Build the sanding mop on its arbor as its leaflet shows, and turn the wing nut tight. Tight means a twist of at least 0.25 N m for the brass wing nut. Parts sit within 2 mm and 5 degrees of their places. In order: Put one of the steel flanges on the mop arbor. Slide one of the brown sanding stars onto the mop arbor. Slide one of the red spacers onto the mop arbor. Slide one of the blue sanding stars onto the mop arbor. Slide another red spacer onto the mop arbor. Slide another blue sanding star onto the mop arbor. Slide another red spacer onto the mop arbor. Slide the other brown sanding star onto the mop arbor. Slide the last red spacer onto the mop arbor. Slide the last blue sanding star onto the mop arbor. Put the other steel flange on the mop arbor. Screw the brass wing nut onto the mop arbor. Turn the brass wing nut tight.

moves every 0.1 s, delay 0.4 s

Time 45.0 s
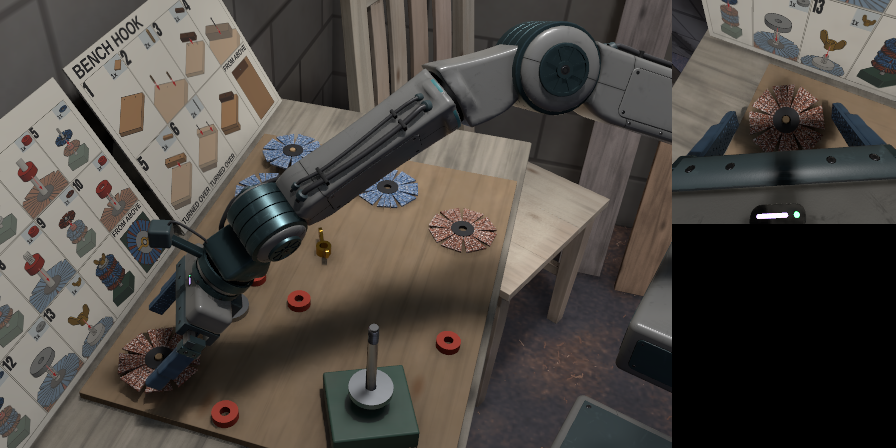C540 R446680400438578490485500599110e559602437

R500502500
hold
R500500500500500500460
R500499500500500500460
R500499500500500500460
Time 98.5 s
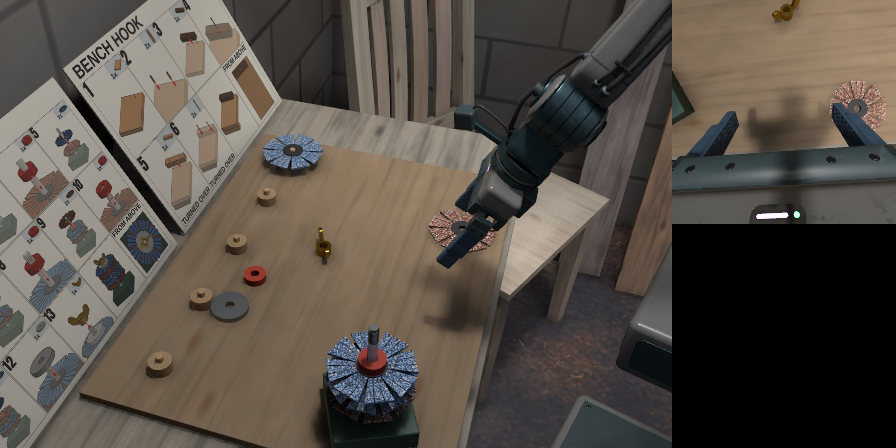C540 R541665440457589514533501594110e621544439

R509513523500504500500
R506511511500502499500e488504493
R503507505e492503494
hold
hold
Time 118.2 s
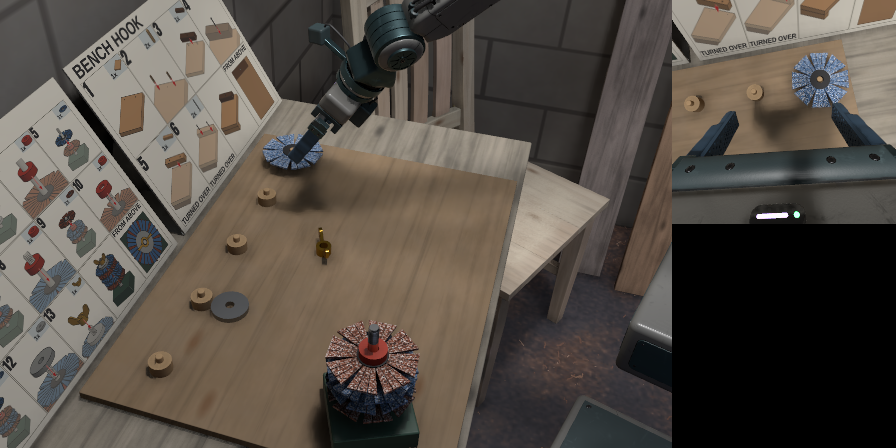C540 R490665496450584522541500591110e592566474

R498503508500501501500
hold
hold
hold
R497503502
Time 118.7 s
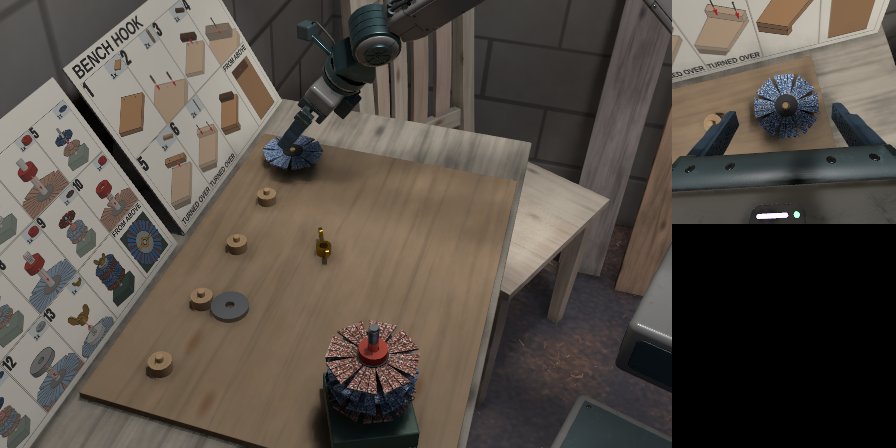C540 R486672513452584524546500589110e588576483

R494507503
R490513503501499500500
R490517504
R492520503
R496520502
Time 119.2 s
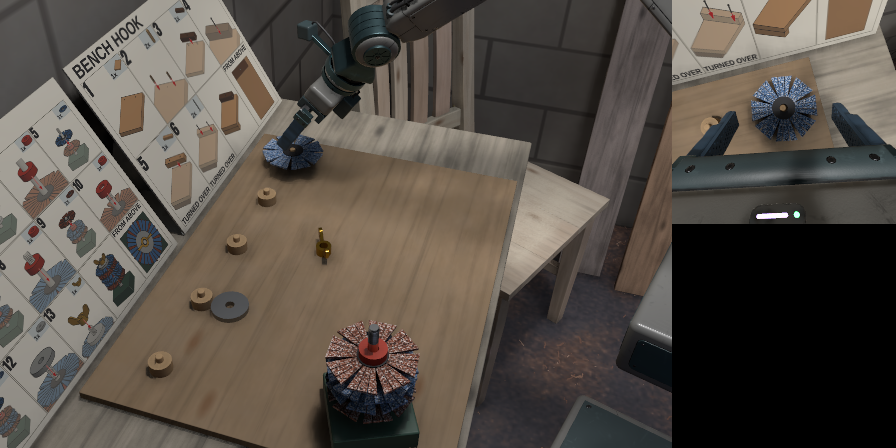C540 R485673514451584525546501589110e587577484

R499516500
R500512500
R500507500
hold
hold
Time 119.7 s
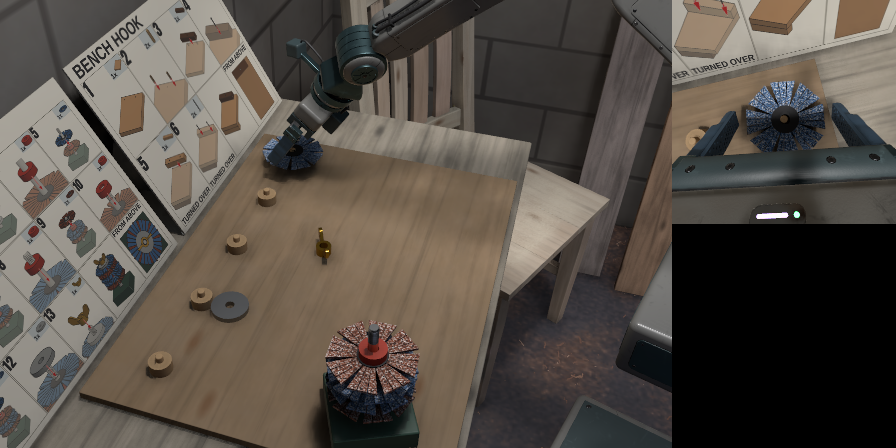C540 R481682515451584525545500589110e582584485

R500500499500500500460
R500500500500500500460
R500500500500500500460e499499497
R501499500500500500490e499498497
R500499499500500500490
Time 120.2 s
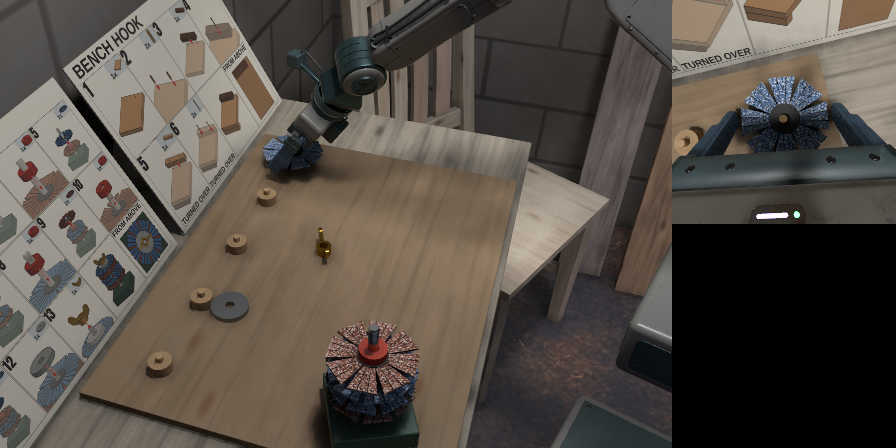C540 R481686515451584525546500589110e581586485

R500500501500500500490
R500500501
hold
hold
hold
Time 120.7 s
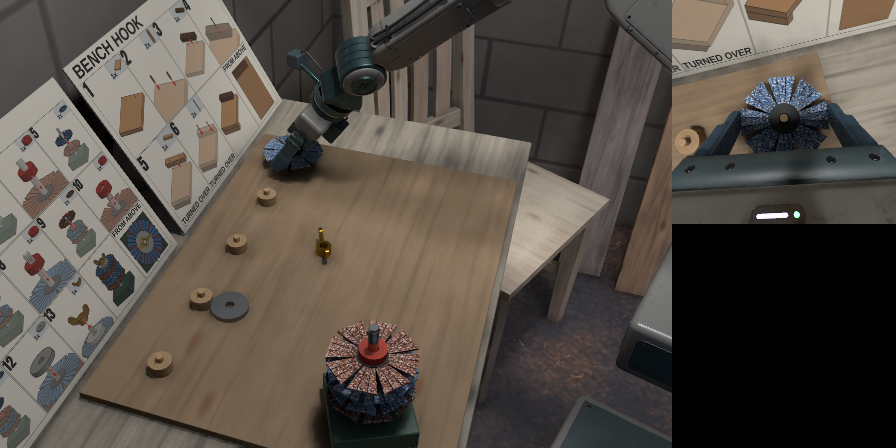C540 R481685515451584525546500589099e580585484

hold
R500493500
R501486498
R503479487500498500500
R506475474500496500500
R508475461500495500500
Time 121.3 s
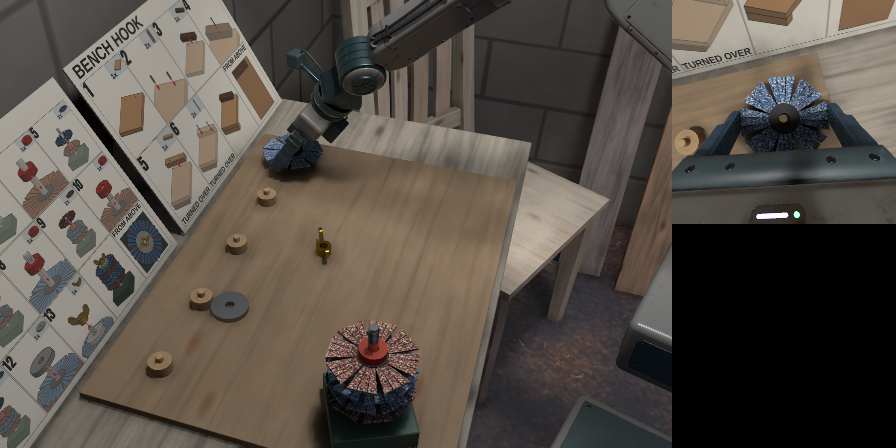C540 R481685515451584525546500589099e580585484

R510477452500494500500
R510479449500493499500
R511478449500493499500
R511479448499493500500
R511479448499493500500
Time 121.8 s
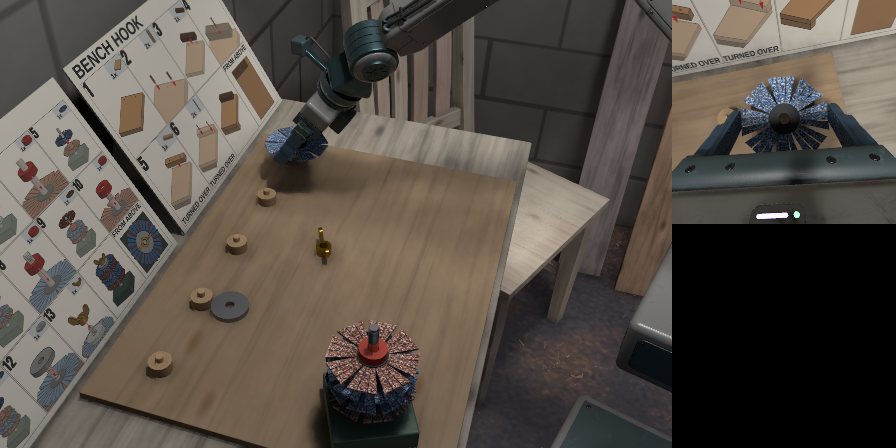C540 R484674503450583522540500592099e585576479

R511479448500493499500
R511478449500493499500
R511479449500493500500
R511480448500492500500
R511481447500492500500
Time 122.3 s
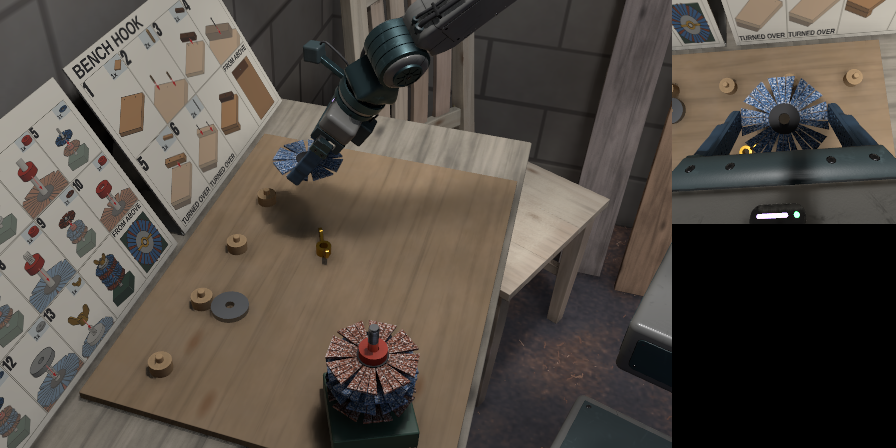C540 R490662475447584516528500596099e592563467

R511483447500493500500
R511485447499493500500
R511487446499493500500
R512490445500493500500
R512492445500492499500
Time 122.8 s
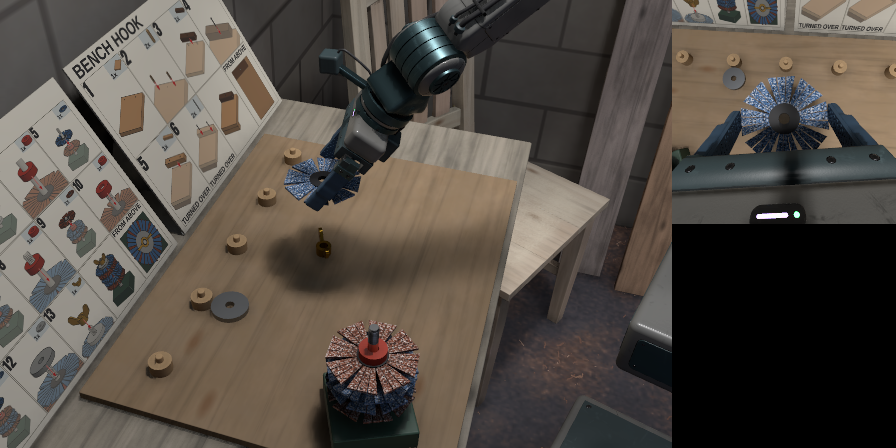C540 R496651447446584509515499599099e600555456

R512495444500492499500
R512497445500493500500
R512498444500493500500
R512499445499493500500
R511502450499494500500e497502480
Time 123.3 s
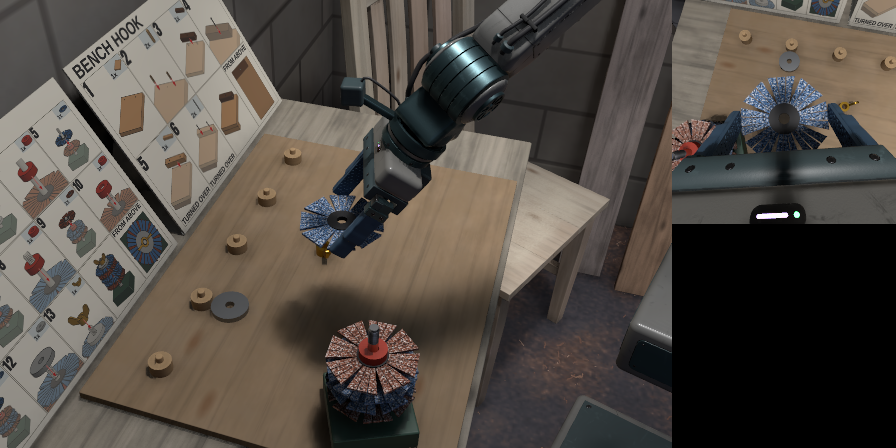C540 R502646418446584501501500600099e605551447

R510504456500495500500
R507505468500497500500
R504505481
R502503492
R501501498500499500500
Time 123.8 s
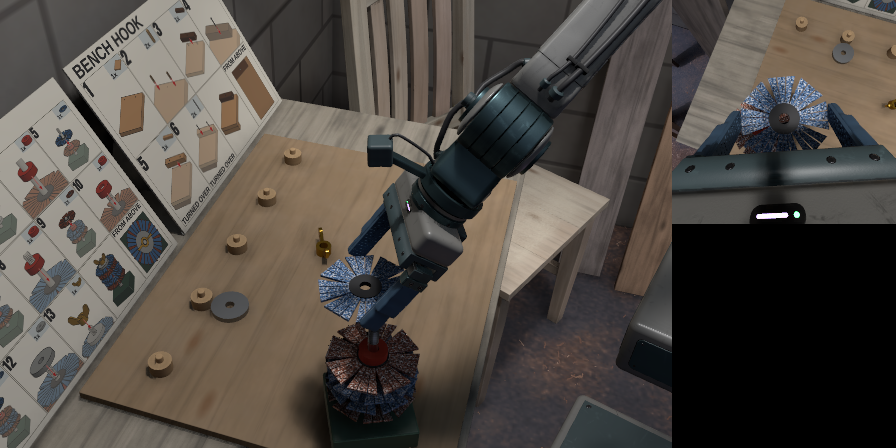C540 R509646390446584494489500599099e604551437

hold
hold
R500502500
R500504500
R500506500
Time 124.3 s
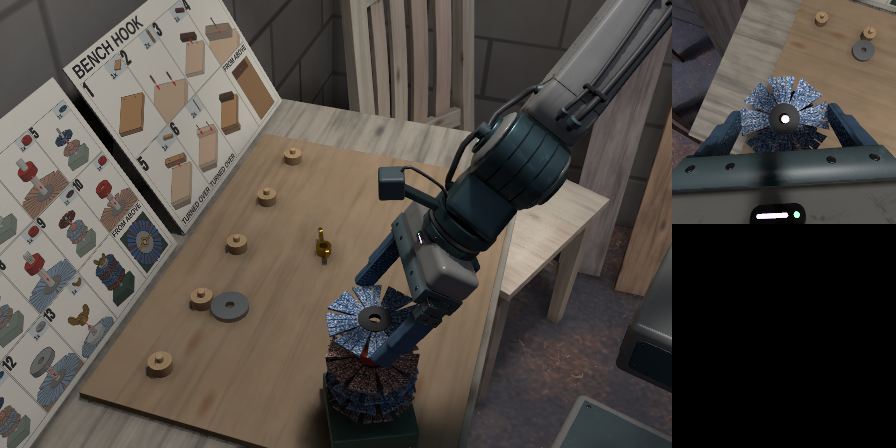C540 R511648382446584493487500599099e602552433

R500507500
R500510500
R501513500
R501514500
R500513500
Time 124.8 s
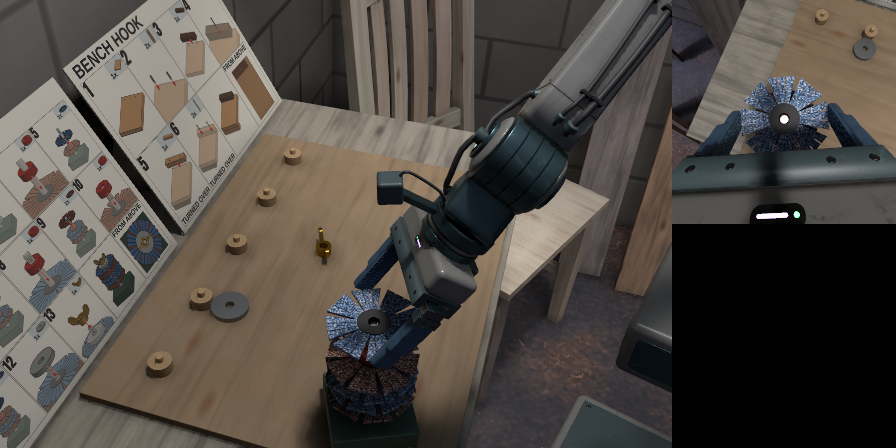C540 R510649383446584493487500599099e601552433

R500511500
R500510501
hold
hold
R501500500
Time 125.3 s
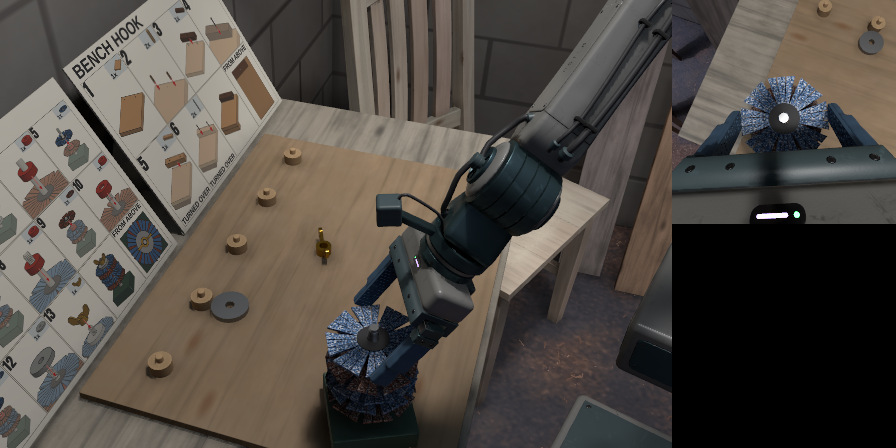C540 R510656382446584493487500599099e599554431

hold
R500500500500500500514
hold
R500500500
hold
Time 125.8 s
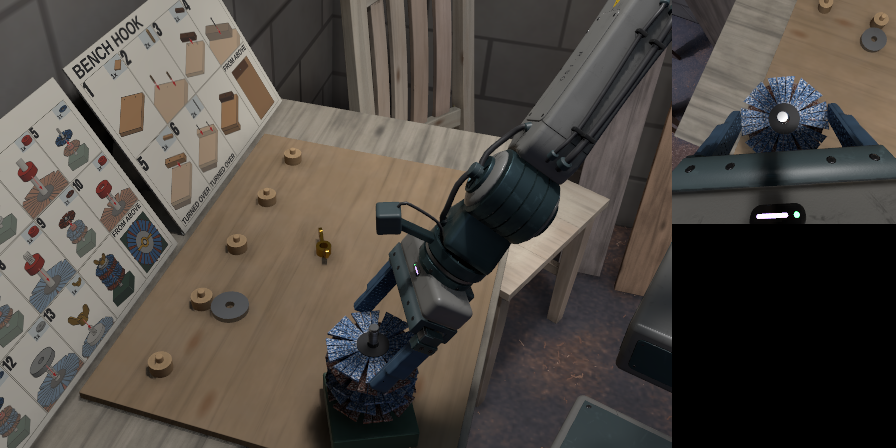C540 R511658383446584493487500599099e598555430

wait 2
R503494501
R506486502
R509475505
R507469510500501500500
R490476521500502500500
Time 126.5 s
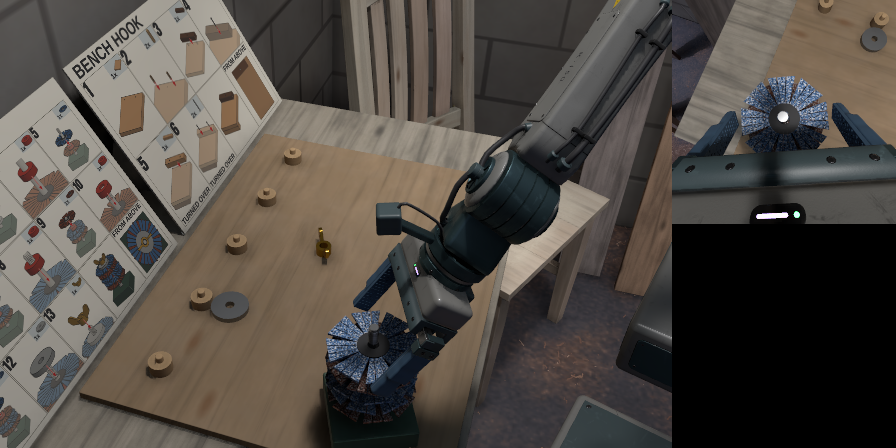C540 R511658383446584493487500599110e598555430

R471490532500503500460
R459502537500503500460
R458507536500503500469
R459513535500503500500
R460520534
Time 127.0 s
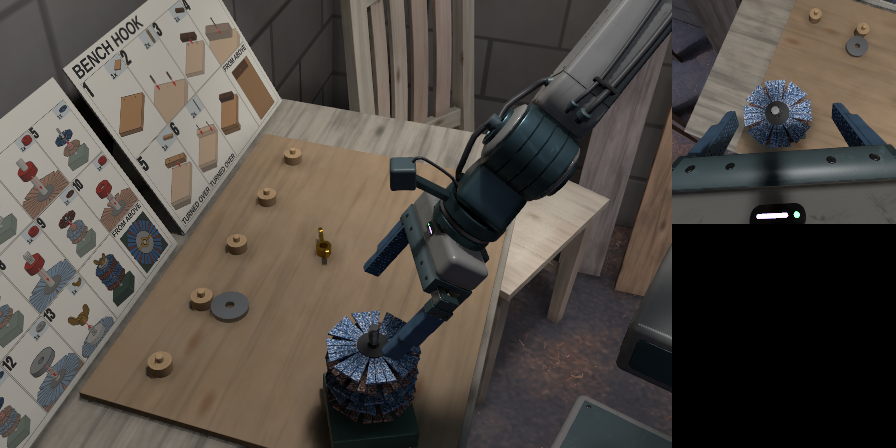C540 R512646387446584494488500599110e605551435

R462525533500502501500
R464528531500503501500
R466531529500503501500
R467533528500503501500
R470532526
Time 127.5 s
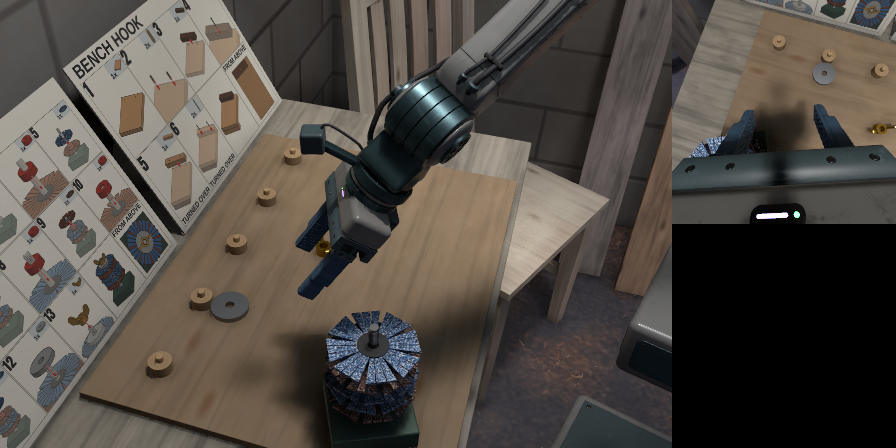C540 R490652406446584496493500600068e591559444

R475528522500502501500
R482521516
R489513510500501500500
R495505505
hold
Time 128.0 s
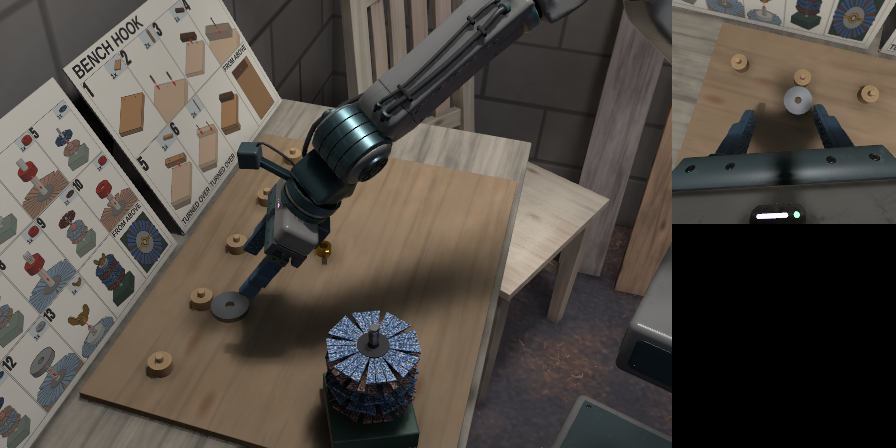C540 R472668421445584499498500600068e576574449

R500500500
hold
hold
R498504499
R496509499
R495515499
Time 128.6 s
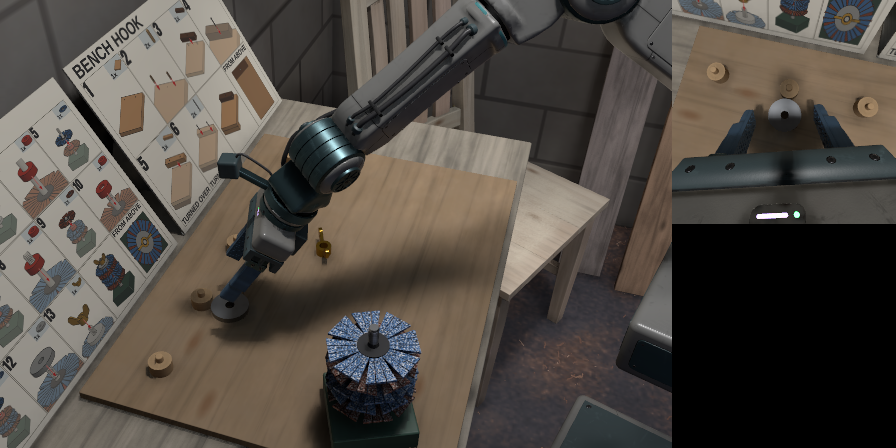C540 R466675426445584500500500600068e571581451

R495519499
R496521499
R498520500
R500517500
R500512499
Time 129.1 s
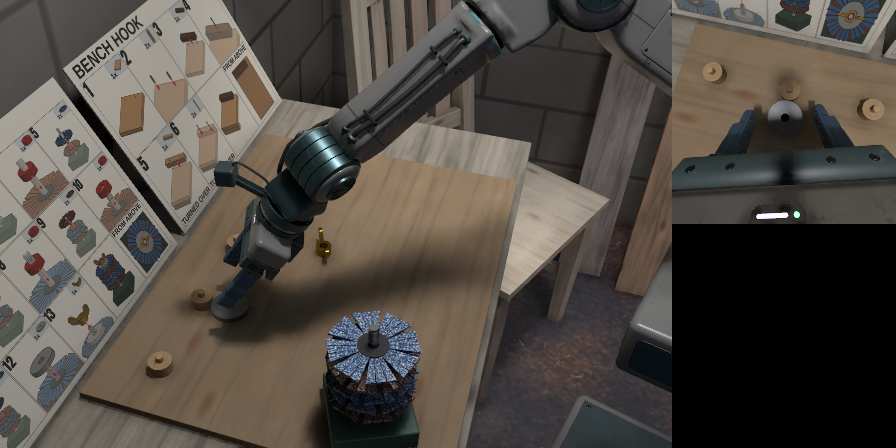C540 R465679426445584500500500600068e569583451

R500506500
hold
hold
R500500500500499500460
R500500500500499500460
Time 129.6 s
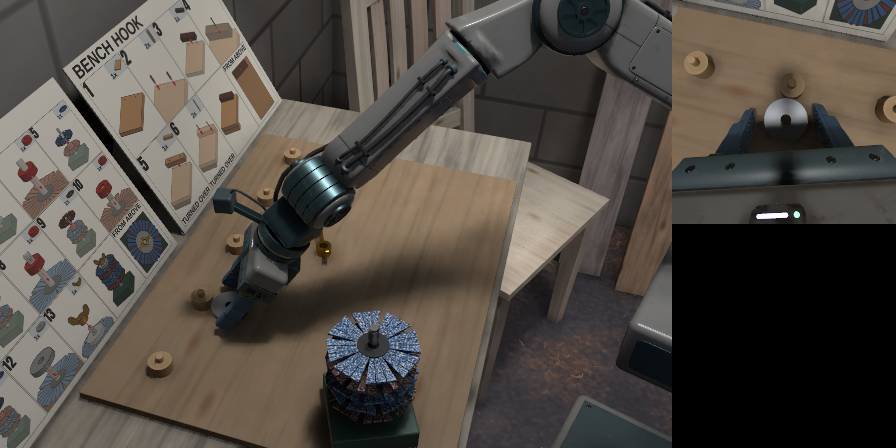C540 R464688426445584500500500600068e565589448

R500500500500500500460
R500500500500501500490
R500500500500500500490
R501500500500500500490
hold
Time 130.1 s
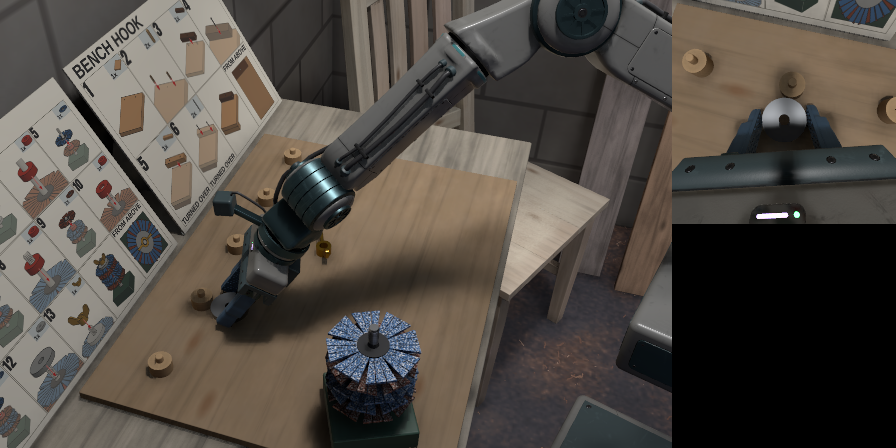C540 R464689426445584499499500600051e565589449

R500500500
hold
hold
hold
R501494500
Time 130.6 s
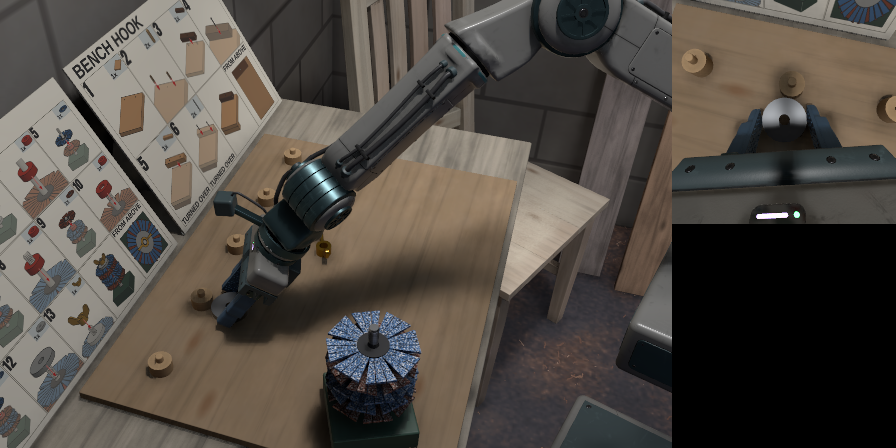C540 R464689426445584500499500600051e565589448

R502487498
R509477492
R517471485
R523466478
R527464475
R529463473
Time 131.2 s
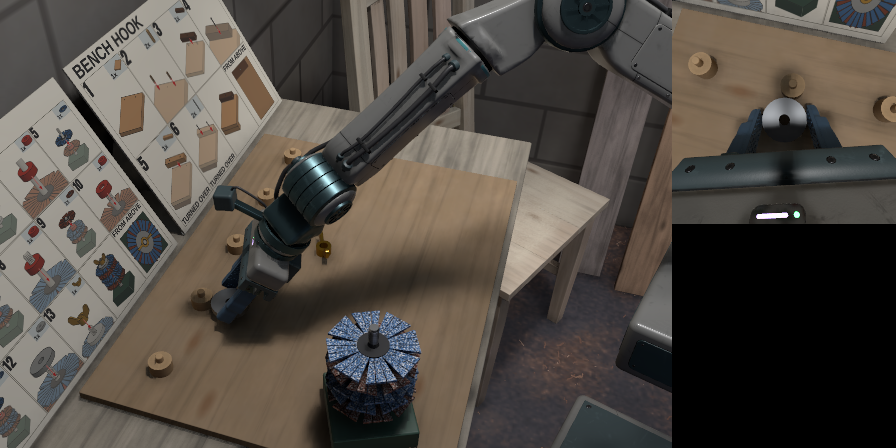C540 R464685425445584500499500600051e566587449

R530463473
R530464473
R530466472
R531468470
R532470469
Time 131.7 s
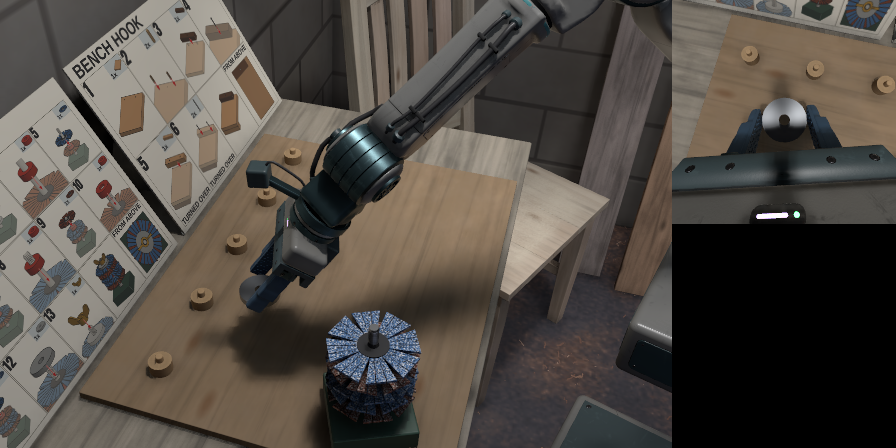C540 R478667413445583500499500600051e577572443

R534474468
R535480467
R534488469
R530495472
R521501480499500500500e512494487
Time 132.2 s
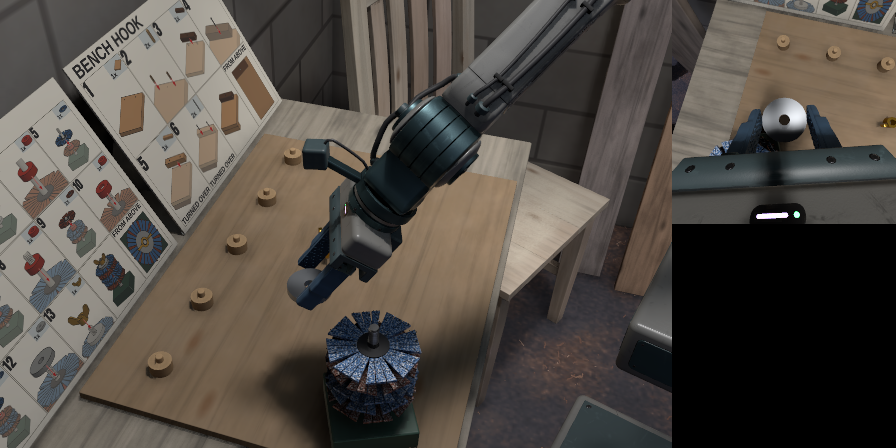C540 R494650397445584500499500600051e592558437

R513504487e507497490
R506503494e502499496
hold
hold
hold
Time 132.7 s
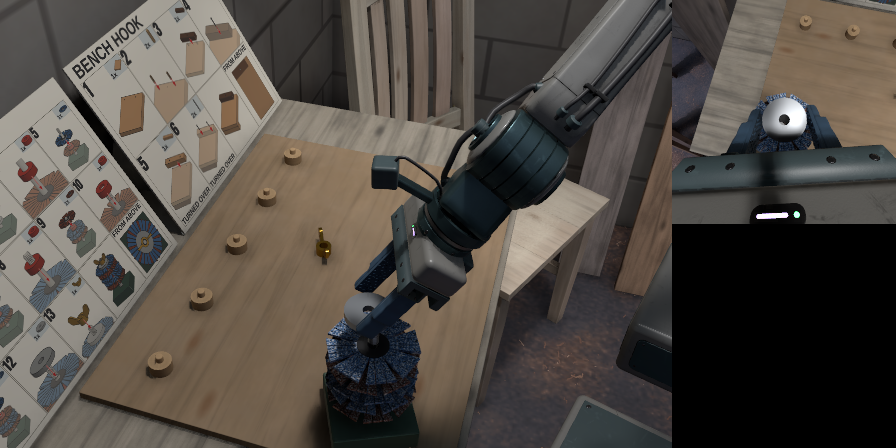C540 R509646383445584499499500600051e602552430

R501502500
R501504500
R501506501
R500507501
R500508500
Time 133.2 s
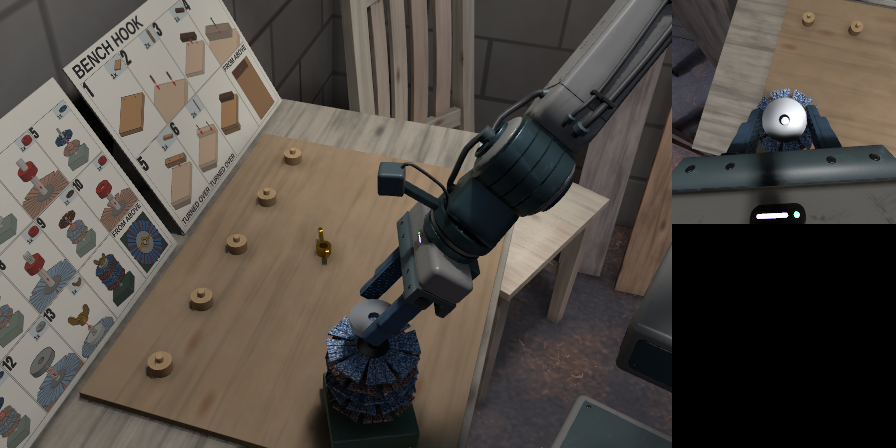C540 R510647383445584499499500600051e603552429

R501510500
R501511500
R500510500
R500509500
R501508500
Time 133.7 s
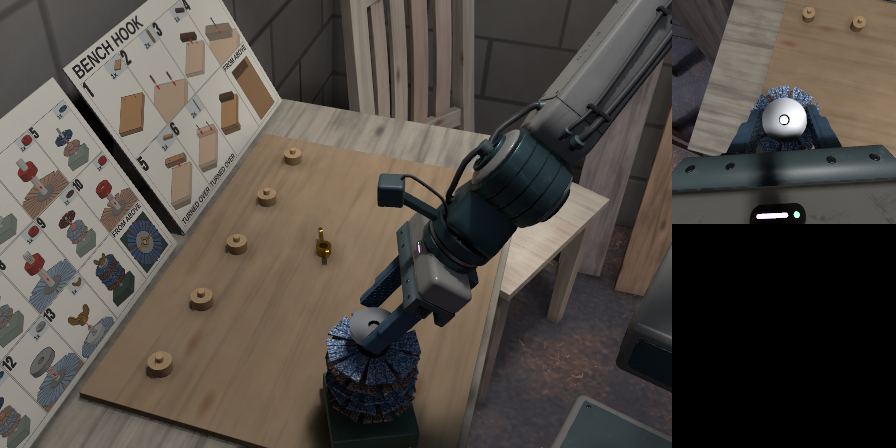C540 R510650383445584499499500600051e602553428

hold
hold
hold
R500500500500500500517
hold
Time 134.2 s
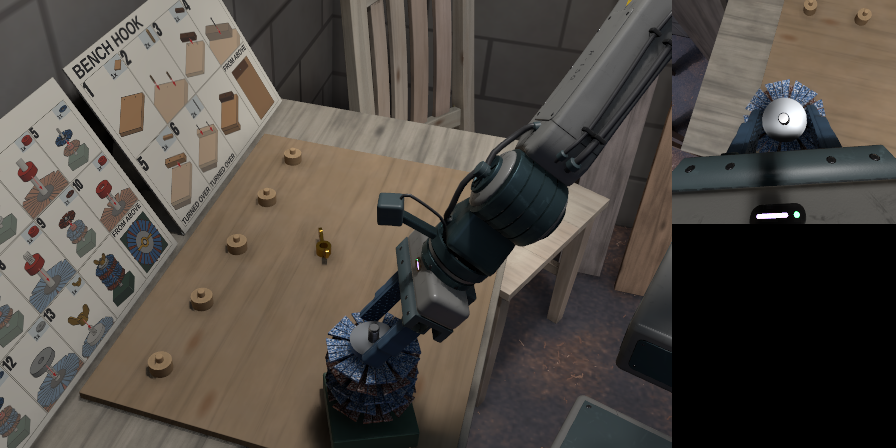C540 R510656383445583499499500600051e600554427

hold
hold
hold
hold
R503495501
